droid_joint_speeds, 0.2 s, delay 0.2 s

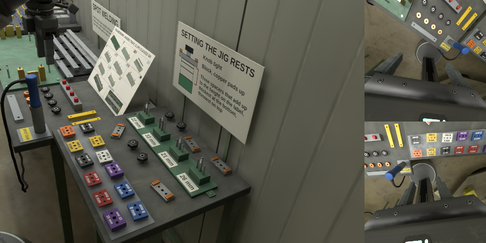R joints 129 34 -98 143 -71 32 -147, 339 -202 316, -3 1 -100, -19 -98 0, 51. L joints 126 28 -88 136 -78 35 -157, 352 160 349, 0 0 -100, 0 -100 0, 110. Torso joints 790. Base. Camera -126 -1008 683, 70 48 -53, 61 -79 10

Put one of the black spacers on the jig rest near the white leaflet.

[0.76, -0.32, -1.70, 0.03, 1.28, -0.47, 0.17, 0.55, 0.00, -0.01, 0.00, -0.01, 0.00, 0.00, 0.00, 0.00, 0.001, 0.000, 0.000, 0.00]
